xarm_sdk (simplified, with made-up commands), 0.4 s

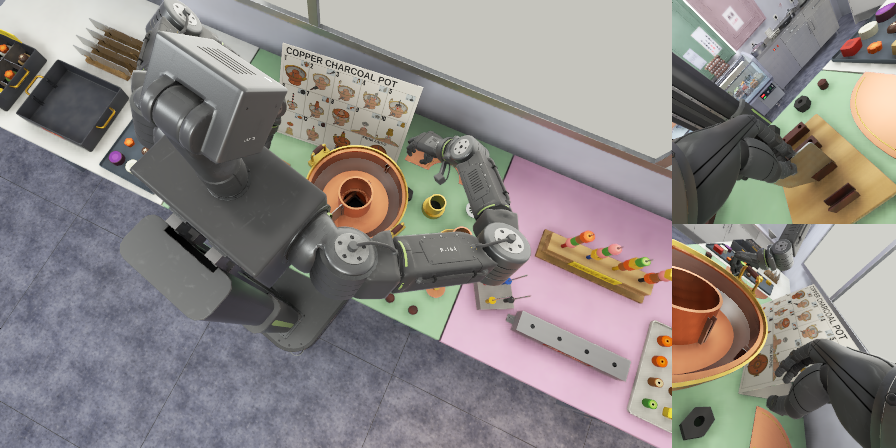R 497 -144 192, 1 9 -100, 11 99 9, 25, tips 13 21 105, 20 58 106, 5 58 105, -8 34 56, -18 33 50. L 233 247 95, -8 -1 -100, 99 10 -8, 0, tips 13 -32 105, 21 -44 106, 5 -45 106, -8 -34 55, -18 -33 50. Base. Camera -17 -271 1228, 20 17 -96, 63 -77 0
right.set_servo_cartesian([497.1, -143.7, 192.2, 174.9, 0.0, 173.7])
right.set_gripper_position(259)
right.move_thumb(12.7, 20.6, 104.8)
right.move_index(20.1, 57.7, 105.8)
right.move_middle(5.0, 57.8, 105.3)
right.move_ring(-8.3, 33.7, 55.7)
right.move_little(-17.5, 32.8, 50.4)
left.set_servo_cartesian([232.8, 247.1, 94.6, -175.6, 0.0, 96.0])
left.set_gripper_position(0)
left.move_thumb(12.6, -32.2, 105.2)
left.move_index(20.7, -44.2, 106.2)
left.move_middle(5.2, -44.7, 105.6)
left.move_ring(-8.3, -34.1, 55.1)
left.move_little(-18.2, -32.6, 50.2)
base.move(0.0, 0.0, 0.0)

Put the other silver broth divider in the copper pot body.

right.set_servo_cartesian([497.7, -191.9, 192.6, 174.9, 0.0, 173.7])
right.set_gripper_position(261)
right.move_thumb(12.6, 20.7, 104.8)
right.move_index(20.1, 58.2, 106.0)
right.move_middle(5.0, 58.0, 105.4)
right.move_ring(-8.3, 34.0, 55.0)
right.move_little(-17.3, 32.8, 50.5)
left.set_servo_cartesian([233.0, 245.3, 136.2, -175.5, 0.1, 97.0])
left.set_gripper_position(4)
left.move_thumb(19.5, -71.9, 77.1)
left.move_index(13.7, -21.5, 93.8)
left.move_middle(3.0, -26.1, 92.8)
left.move_ring(-8.2, -34.1, 52.1)
left.move_little(-17.2, -32.6, 48.3)
base.move(0.2, 0.0, 0.0)
